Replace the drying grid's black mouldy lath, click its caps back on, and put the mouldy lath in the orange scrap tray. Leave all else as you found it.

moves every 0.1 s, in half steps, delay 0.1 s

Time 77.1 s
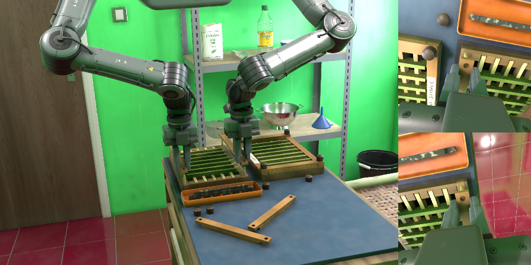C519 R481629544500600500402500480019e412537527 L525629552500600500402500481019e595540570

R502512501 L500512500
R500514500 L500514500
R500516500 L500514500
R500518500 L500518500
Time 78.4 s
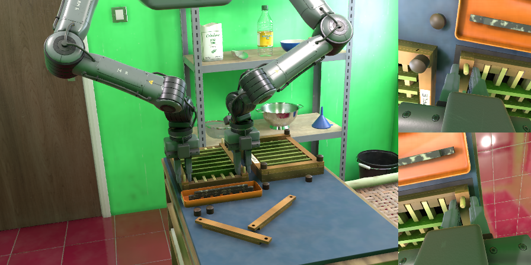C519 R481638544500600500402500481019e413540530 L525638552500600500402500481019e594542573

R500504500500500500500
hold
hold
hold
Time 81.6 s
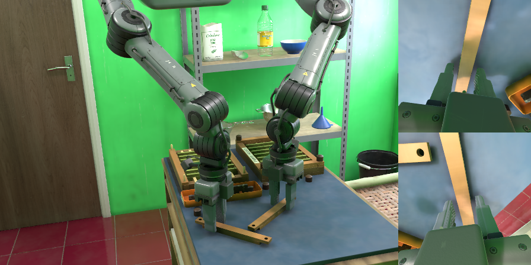C519 R502644487500600500445500417035e456528522 L547644508500600500424500566035e587529552

R500504500 L500502500
hold
R500500500500500500465 L500500500500500500465
hold
hold
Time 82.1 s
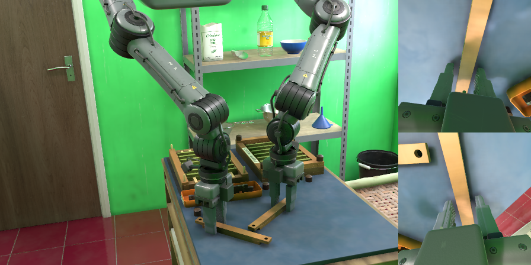C519 R502645487500600500445500417035e457529523 L547644508500600500424500565035e586530552

hold
hold
hold
hold
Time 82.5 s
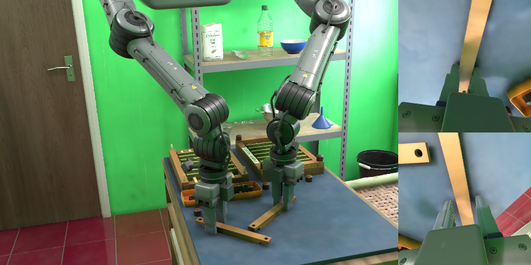C519 R502644487500600500445500417035e457528523 L547644508500600500424500565020e586530552

hold
hold
hold
hold
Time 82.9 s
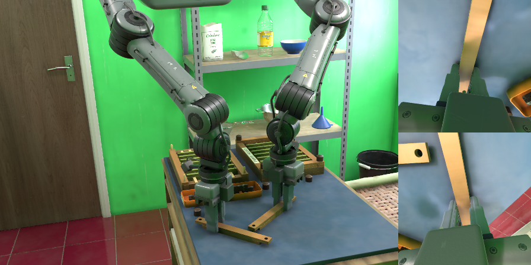C519 R502644487500600500445500417019e457528523 L547644508500600500424500565019e586530552

hold
L499486502500504500500
L497468505500508500500
L490448524500510500500
R502498501 L481438549500514500500
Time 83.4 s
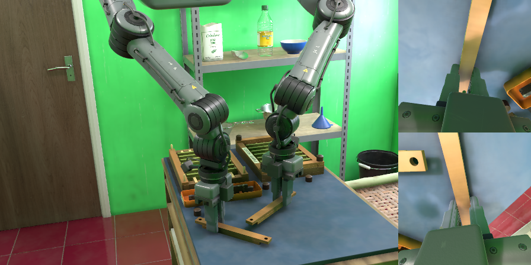C519 R502644487500600500445500417019e457528523 L546640509500600500427500568019e588528552

R499490506500494500500 L470448573500516500500
R498482512500488500500 L462464588502516501500e528492515
R492476532500480500500 L456478599502516501500e518500514
R491470556500472500500 L458484600500516500500
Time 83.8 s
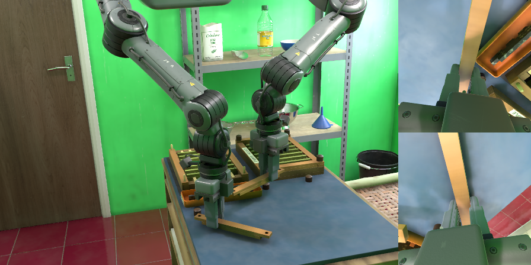C519 R502642489500600500450500413019e453527520 L539629526500600500436500577019e597525556

R485470578500468500500e434482474 L457488602502514501500
R486472590500468500500e442484481 L455488601502514501500
R486472594503470499500e455488487 L458488600501516498500
R486474594503470499500 L458490600501516498500
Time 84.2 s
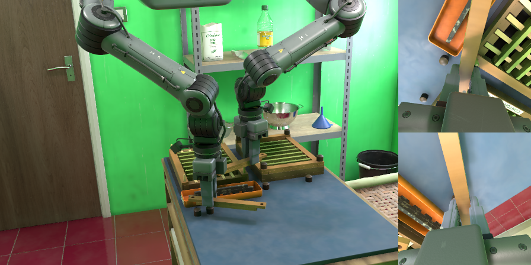C519 R499635506500600499472499404019e439524515 L530626548500600500445500583019e598528560

R485474592500470500500 L456490599500516500500
R486476594500470500500 L458488600500516500500
R486478594502468501500 L455488601500516500500e458530498
R484482589502468501500 L455488601502516501500e439518474
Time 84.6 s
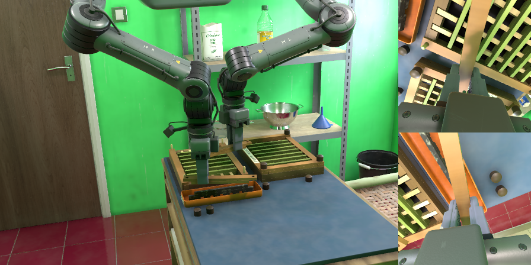C519 R495630527500600500495500400019e432523514 L520624570500600500456500590019e593534562

R488492573500470500500e504502500 L456488599502516501500e420510459
R493502555500472500500e511504501 L459488598500516500500e404516467
R496514532500480500500e509506505 L459494598501516498500e402532493
R498520512500490500500 L459504598501516498500e406544518
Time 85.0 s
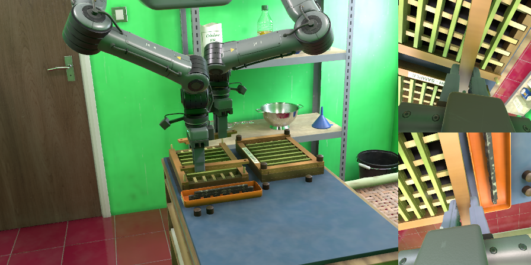C519 R493629541500600500517500401019e433523514 L510621592500600500467500594019e576538555

R499514502 L463522587500516500500e426544533
L470538570500514500500e450538535
L484542539500510500500
L495534513500508500500
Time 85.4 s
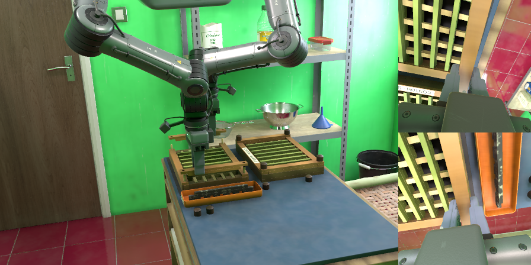C519 R493631542500600500519500402019e434525515 L503627609500600500478500597019e560547561

L500520500
hold
hold
hold
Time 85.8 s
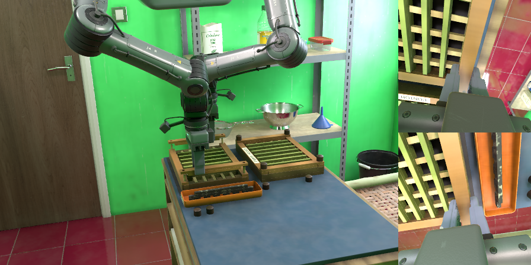C519 R493631542500600500519500402019e434525515 L502631610500600500480500598019e559548562

R501502498 L500502500
R501506498 L500506500
R502510501 L502510501
R502514501500498500500 L502514501e516504508
R500518500 L500518500e520506513
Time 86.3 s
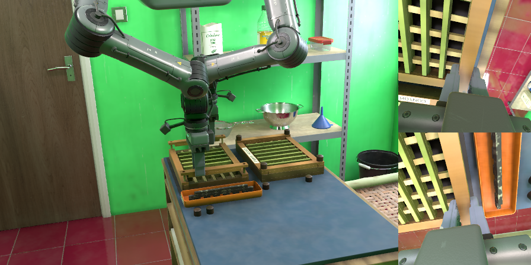C519 R493632542500600500519500402019e434525515 L503632610500600500480500598019e560548562

R500520500 L500520500e517506511
R500520500 L498520499e514504508
R500518500 L500516500e512504507
L500508500e507502504
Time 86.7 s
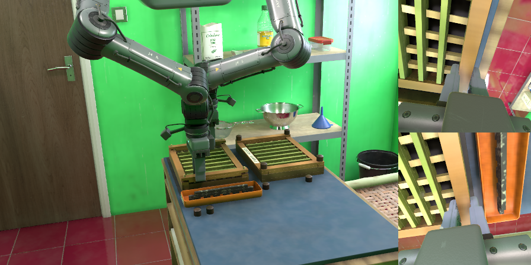C519 R493637542500600500520500402019e435527517 L502637610500600500480500598019e563550565

L500502500e504500500
Le503500499
hold
R499504502500500500516 L500502500500500500516
hold
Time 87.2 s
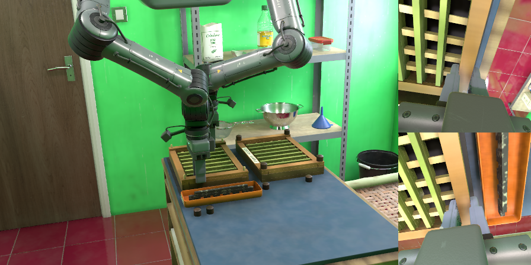C519 R493638542500600500520500402019e435527517 L503638610500600500480500598019e564550566

hold
hold
hold
hold
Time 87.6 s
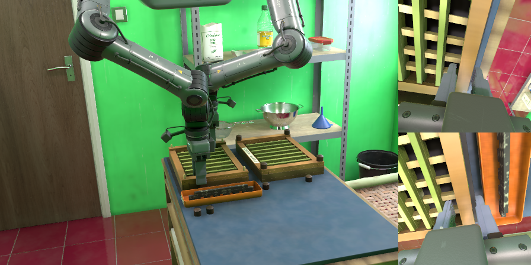C519 R493638542500600500520500402035e435528517 L503638610500600500480500598035e564550566

R499496497 L500496500
R499488497 L500486500
R500480500 L500476500
R500474500 L506472494
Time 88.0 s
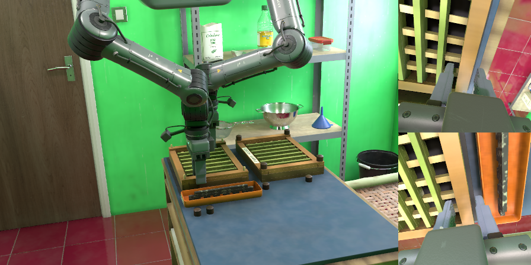C519 R493637542500600500520500402035e435527517 L503636610500600500480500598035e564550566

R501472494 L511472483
R506478476 L525478461
R507490456 L539484439e548462462
R512498434 L552488423e565448455
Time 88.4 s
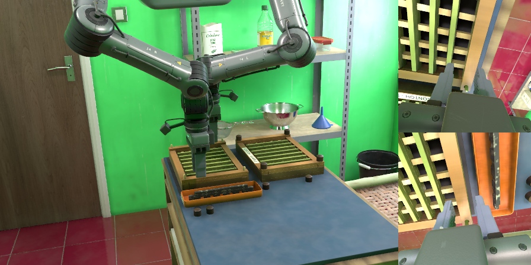C519 R493632540500600500520500402035e434524515 L505631606500600500480500598035e568548565

R514500419 L557488415e574440460
R515504413 L559490414e575436470
R516508411 L558492413e573436478
R514512419 L557492415e567440486
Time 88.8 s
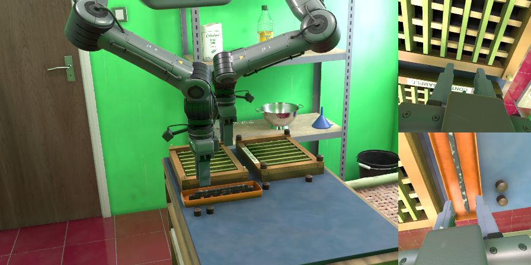C519 R496632523500600500520500402035e435521513 L518628588500600500480500598035e583536557

R511514433 L558492413e564442491
R507516456 L557492415e556444496
R503516477 L559492414e550446499
R499512493 L557492415e544452503
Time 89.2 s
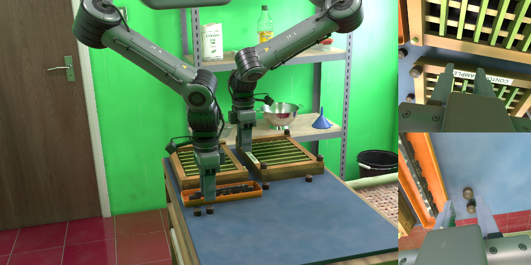C519 R499635509500600500520500402035e440520513 L531626569500600500480500598035e597523554

L557494415e538456505
L556498416e529462504
R500500500 L553506422e521472502
L541530440e506494501
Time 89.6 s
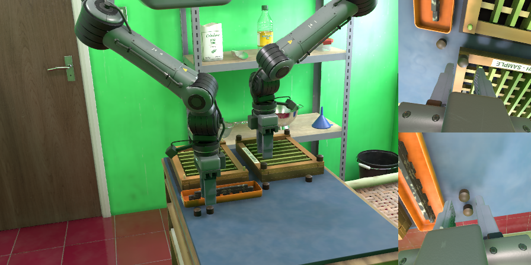C519 R499636508500600500520500402035e440521513 L543625550500600500480500598035e605513555

L525552461
L511552483
L503538495
L503518499
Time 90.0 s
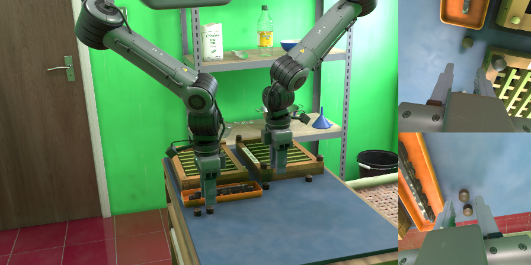C519 R499636508500600500520500402035e440521513 L550634541500600500480500598035e605515555

L500504500
hold
hold
L505490503500516500500
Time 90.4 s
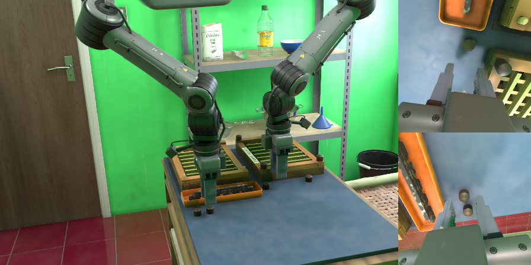C519 R499636508500600500520500402035e440521513 L550636541500600500480500598035e604516556

L513482505500532500500
L524482506500536500500
L529486509500538500500e526486519
L534492509500538500500e529488522
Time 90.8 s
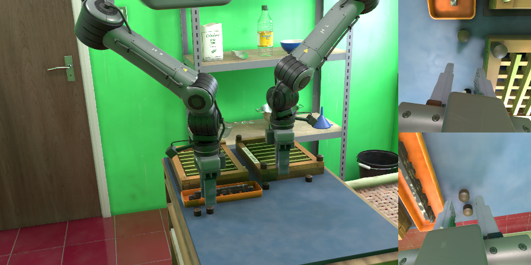C519 R499636508500600500520500402035e440521513 L554633542500600500503500600035e606513556

L535496512502538501500e525486518
L536496510500536500500e527492526
L536496510500536500500e528492528
L535496512500538500500e524492527
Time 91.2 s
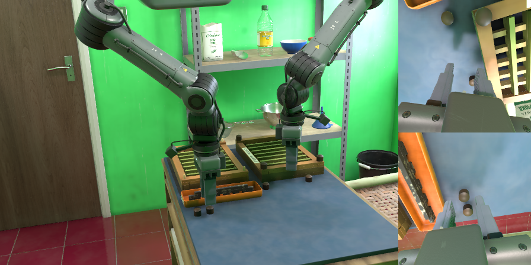C519 R499636508500600500520500402035e440521513 L561632544500600500531500595035e612510561

L536498510500538500500e525494529
L536500510500538500500e522496527
L535502512500538500500
L531506510500538500500e516498525
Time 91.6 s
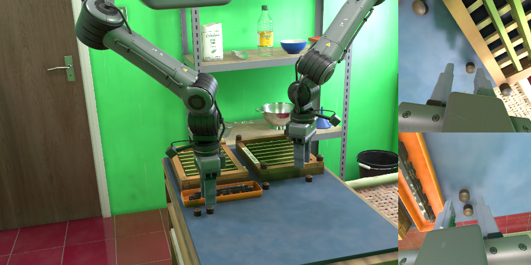C519 R499636508500600500520500402035e440521513 L569631546500600500557500582035e618509567

L529514509500534500500e515504526
L520522506500524500500
L508524502500514500500
L500516500
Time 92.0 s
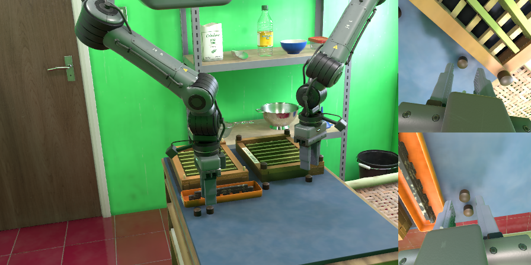C519 R499636508500600500520500402035e440521513 L574635548500600500574500568035e620509571

L500504500500502500500
hold
hold
R500510500 L498510499
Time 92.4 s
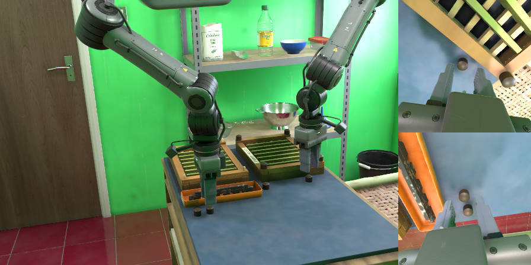C519 R499636508500600500520500402035e440521513 L574636548500600500575500566035e619510571

R502520501 L497520496
R504528502 L497528496
R502532501 L497534496
R500530500 L498530499
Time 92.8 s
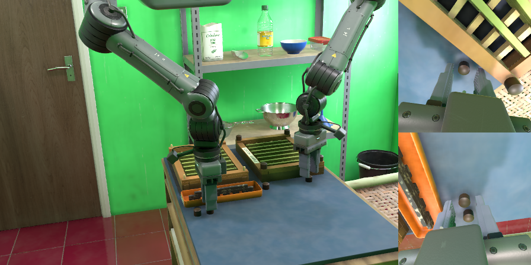C519 R499641508500600500520500402035e442523515 L574641547500600500575500566035e618513570

R500522500 L498522499
R501510498 L501512498
R500504500
hold
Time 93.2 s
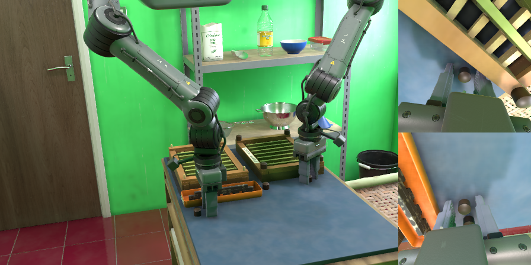C519 R499645508500600500520500402035e444526517 L574645547500600500575500566035e615516569

R502500501500500500465 L499500502500500500465
hold
hold
hold
hold
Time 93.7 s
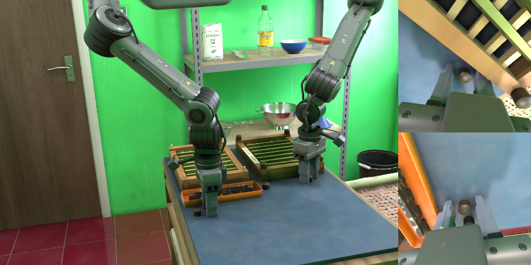C519 R499645508500600500520500402035e444526517 L574645547500600500575500566035e615516569

hold
hold
hold
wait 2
R499490502 L500484500500492500500
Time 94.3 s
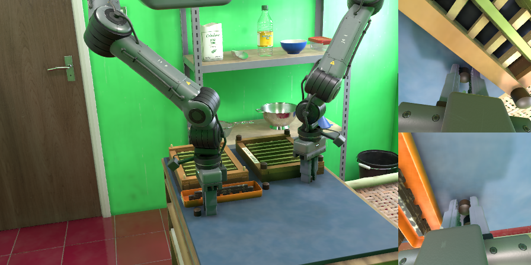C519 R499645508500600500520500402019e444526517 L574645547500600500575500566019e615516569

R498480504 L498468499500482500500
R494468511 L495448497500474500500
R486460522e472474480 L484434500500468500500
R477460540 L464440504500464500500
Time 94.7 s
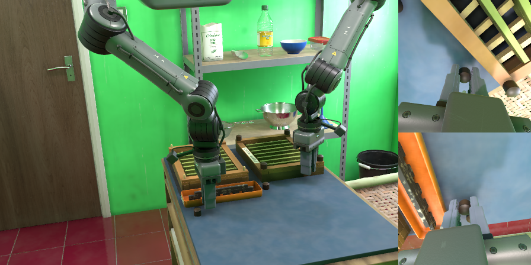C519 R498640510500600499520500402019e441524515 L573636547500600500564500577019e618513571

R467466557 L444456502500464500500e492494482
R463472566 L426476503500464500500e474512468
R462474568 L419488502501464498500
R462476571 L417494503500464500500
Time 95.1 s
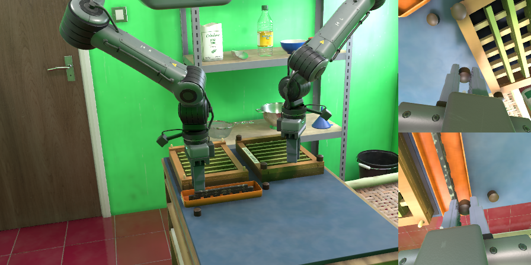C519 R491632522500600499520499402019e432520512 L560628547500600500540500591019e617511569

R463480569 L415496502500464500500
R470488561 L417498503502464501500
R475494550e483502502 L418498501500464500500
R483502532 L421502503500464500500
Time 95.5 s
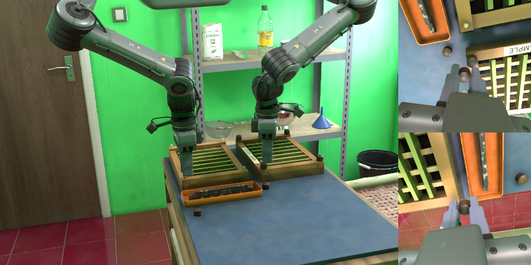C519 R484628536500600500520500402019e424521513 L541627548500600500514500599019e607520562

R492508516 L424506503500462500500
R496508507 L444512502500462500500e452528484
L467514503500466500500e470520493
L487510500500480500500e486514501
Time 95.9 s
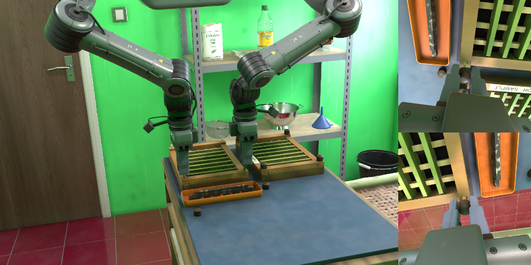C519 R482630540500600500520500402019e423522514 L527629548500600500486500599019e595527557

hold
hold
hold
R502504501 L500504500
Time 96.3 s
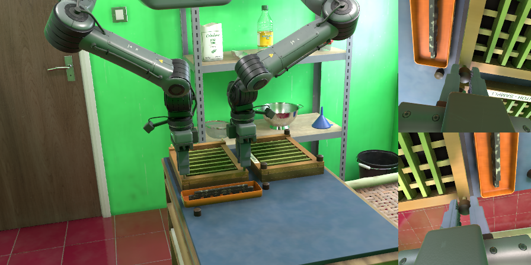C519 R482630540500600500520500402019e423522514 L526630548500600500481500598019e593529557

R502508501 L501508498
R502512501 L503512499
R500514500 L500514500
R499516502 L499516502
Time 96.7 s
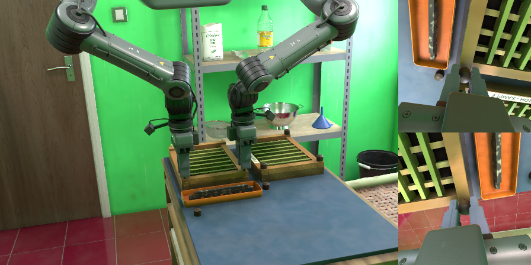C519 R482631540500600500520500402019e423522514 L526632548500600500481500598019e593530557

R500518500 L500518500
R500518500 L500516500
R500516500 L500514500
R500514500500502500500 L500514500
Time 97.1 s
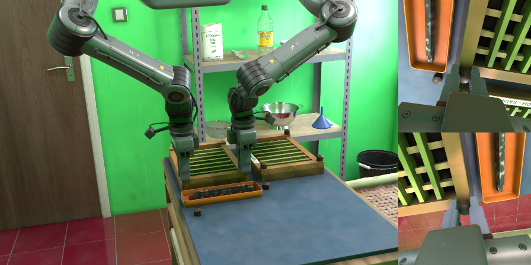C519 R482634540500600500520500402019e424524515 L526634548500600500481500598019e593531558

hold
R498506499 L500506500
R498500499 L500502500
R498496499 L500496500
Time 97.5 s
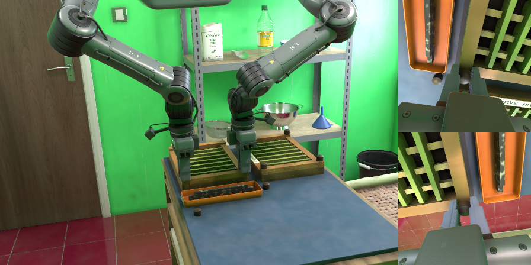C519 R482634540500600500520500402019e424524515 L526634548500600500481500598019e592531558

R498492499 L501492498
R498492499 L501492498
hold
R500498500
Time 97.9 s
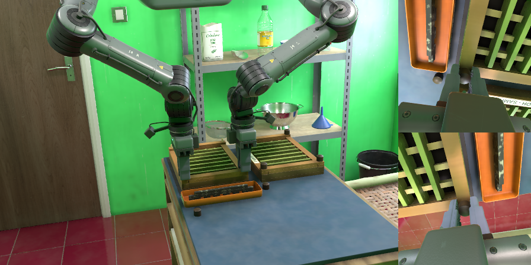C519 R482634540500600499519499402019e423524515 L526633548500600500481500598019e593531558

hold
L502500501
R500502500 L502504501
R500506500502500501516 L502508501500500500516
R499506502
hold
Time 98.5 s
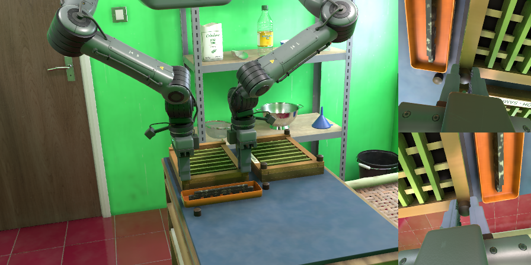C519 R482634539500600500519500402019e424524515 L526634548500600499481501598019e593531558

hold
hold
hold
R501498498 L498498499
R500486500 L498490499
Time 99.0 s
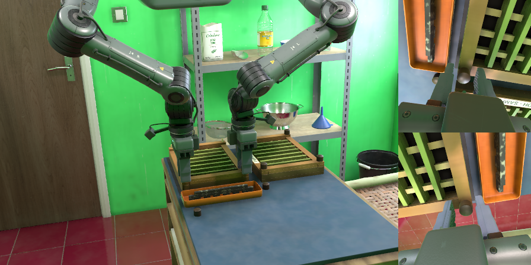C519 R482635540500600500519500402035e424525515 L526634548500600500481500598035e593531558

R499472497 L500478500
R502464492e496476486 L501468498
R506466480e499474486 L505466496
R511482454e502478488 L521472486
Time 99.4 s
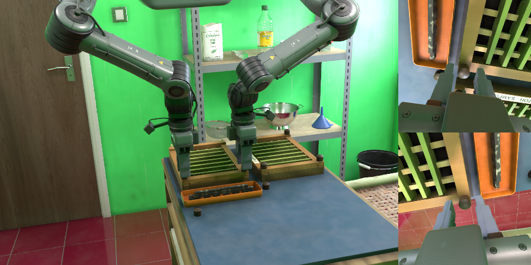C519 R482629539500600500519500402035e423522514 L526630548500600499481501598035e594529558

R516500427e510482490 L538482475
R524514408e518488492 L553496465
R526520400e526492494 L556510462
R523526406e531498496 L545532472
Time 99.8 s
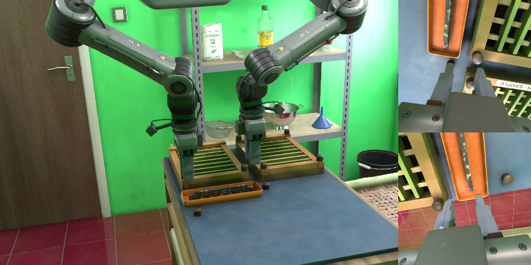C519 R486628525500600500519500402035e425518511 L534626543500600499481500598035e600525558

R519528417e534504500 L527548483
R511528445e528508503 L512544495
R506524472 L504528497500498500500
R502516488 L502514501
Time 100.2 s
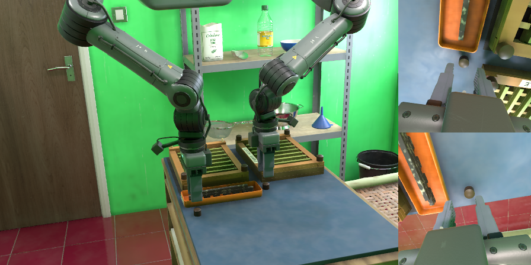C519 R490634507500600500519500402035e432518511 L540634539500600500481500598035e601526560

L500506500500500500500
hold
hold
R500508500500498500500 L500508500
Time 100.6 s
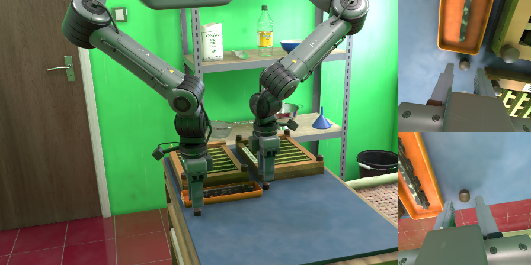C519 R490636506500600500520500402035e434519512 L541636539500600500480500598035e600527560

R502518501 L500518500
R502528501 L499528502
R502534501 L499534502
R502532501 L499530502
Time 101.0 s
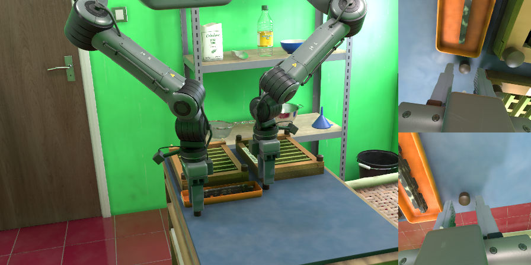C519 R491640506500600500520500402035e435521513 L541640539500600500480500598035e599528561

R500522500 L500522500
R500510500
L498502499
R500500500
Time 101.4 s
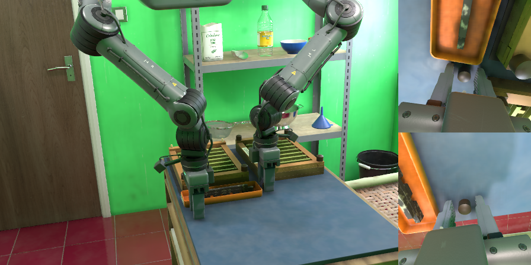C519 R491645506500600500520500402035e437525515 L541645539500600500480500598035e597531561

R500500500500500500465 L500500500500500500465
hold
hold
hold
hold
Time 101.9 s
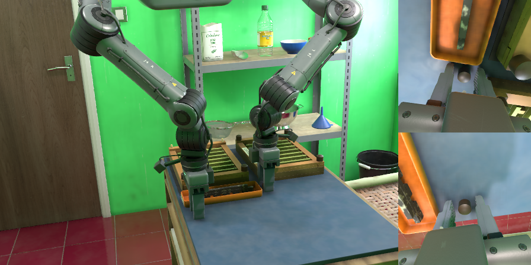C519 R491645506500600500520500402035e437525515 L541645539500600500480500598033e597531561

hold
hold
hold
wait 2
R500486500 L500488500e501490494
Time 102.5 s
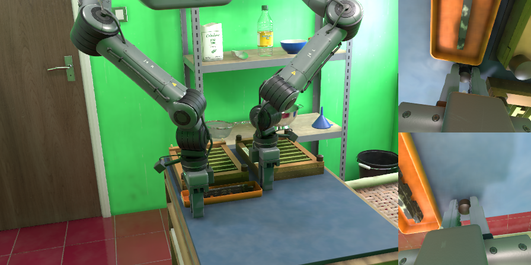C519 R491645506500600500520500402019e437525515 L541645539500600500480500598019e597531561

R499468506 L500472500
R495446522 L499450502
R491436547 L498434508
R485442571e457474486 L494426520
